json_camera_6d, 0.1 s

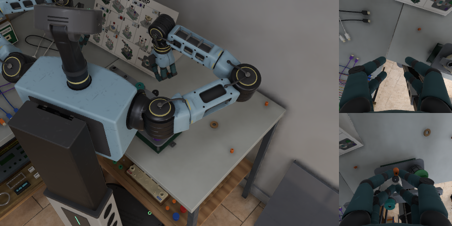R -23 -136 1333, 1 59 81, 56 66 -49, 5, tips 19 -9 129, 19 12 130, -19 4 130, -19 -5 130. L -357 -266 1400, 0 59 81, 92 32 -24, 38, tips 19 27 131, 19 -27 131, -19 -27 131, -19 27 131. Base. Camera 1230, 0 -59 -81
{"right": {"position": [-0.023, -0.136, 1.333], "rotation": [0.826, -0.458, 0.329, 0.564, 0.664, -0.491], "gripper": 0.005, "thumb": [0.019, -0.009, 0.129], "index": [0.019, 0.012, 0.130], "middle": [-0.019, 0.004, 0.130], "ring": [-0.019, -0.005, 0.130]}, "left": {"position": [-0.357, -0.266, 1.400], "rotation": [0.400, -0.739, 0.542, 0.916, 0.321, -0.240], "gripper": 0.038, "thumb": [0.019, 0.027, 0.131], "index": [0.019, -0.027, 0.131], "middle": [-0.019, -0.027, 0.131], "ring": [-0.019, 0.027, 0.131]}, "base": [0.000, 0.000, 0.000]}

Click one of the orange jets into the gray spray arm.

{"right": {"position": [-0.091, -0.148, 1.317], "rotation": [0.774, -0.509, 0.377, 0.634, 0.625, -0.456], "gripper": 0.000, "thumb": [0.019, 0.017, 0.113], "index": [0.019, -0.025, 0.102], "middle": [-0.019, -0.033, 0.097], "ring": [-0.019, 0.032, 0.099]}, "left": {"position": [-0.357, -0.266, 1.400], "rotation": [0.400, -0.739, 0.542, 0.916, 0.320, -0.241], "gripper": 0.038, "thumb": [0.019, 0.027, 0.131], "index": [0.019, -0.027, 0.131], "middle": [-0.019, -0.027, 0.131], "ring": [-0.019, 0.027, 0.131]}, "base": [0.000, 0.000, 0.000]}
